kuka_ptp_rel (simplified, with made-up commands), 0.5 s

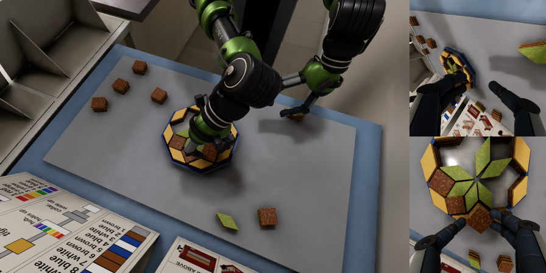R joints -35 28 73 -39 -91 -105, 585 45 84, 0 0 -100, -72 70 0, 40, tips 0 -29 145, 12 28 146, -12 28 146. L joints 3 -22 132 -6 -89 -81, 405 172 108, 41 -53 -74, 4 82 -57, 38, tips 0 28 145, 12 -27 146, -12 -27 146. Torso joints 735. Base. Camera 783 116 587, -41 -17 -90, -39 92 0

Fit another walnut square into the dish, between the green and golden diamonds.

R: PTP_REL {A1 0.00, A2 0.02, A3 -0.05, A4 0.00, A5 0.01, A6 0.01}
R: GRIP(25.3)
L: PTP_REL {A1 -0.58, A2 -2.76, A3 1.68, A4 -6.23, A5 11.41, A6 -33.20}
L: GRIP(38.4)
